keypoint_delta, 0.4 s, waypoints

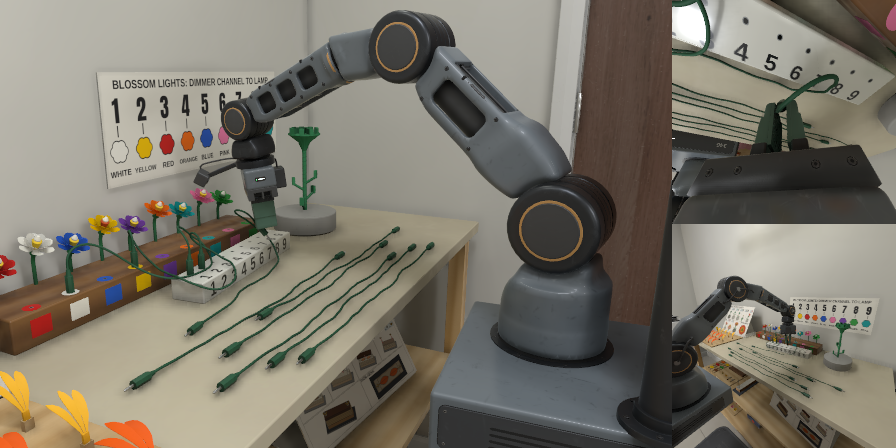R -130 269 1052, 13 99 3, -23 0 97, 11. Base. Camera 366, 0 25 97, 100 0 0

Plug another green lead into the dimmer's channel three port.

R516502434389492515410492495
